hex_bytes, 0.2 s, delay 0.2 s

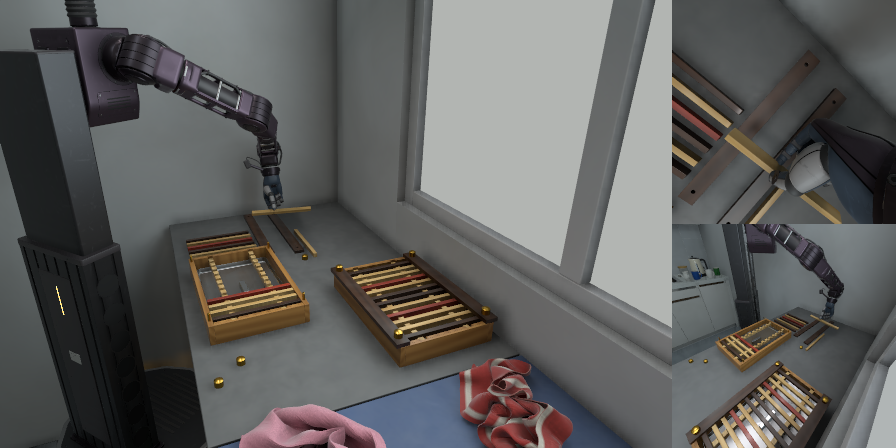R -209 537 1432, 28 58 -76, -19 81 55, 3, tips 13 27 104, 14 49 105, 5 36 54, -8 33 50, -17 32 46. Base. Camera 614, 0 38 92, 100 1 0

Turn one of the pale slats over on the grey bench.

80083C825800800800FFF800800800800800800800800800800800800800800800800800800
